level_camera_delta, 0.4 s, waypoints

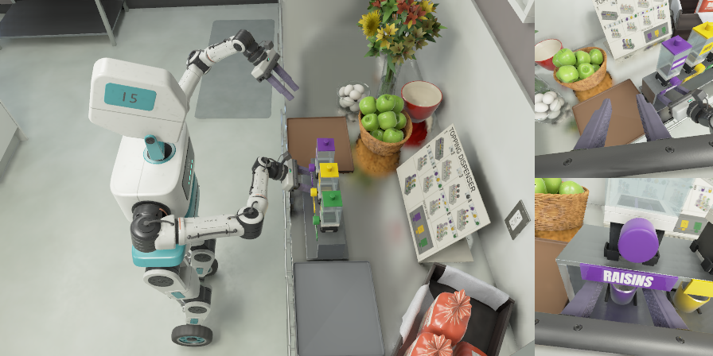R 162 1326 985, 89 45 0, 0 0 -100, 68. L 53 1042 1203, 67 69 -27, -37 0 -93, 45. Base. Camera 2283, -3 79 61, 100 4 0

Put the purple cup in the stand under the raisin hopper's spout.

R482495500500500500522 L500500500500500500540
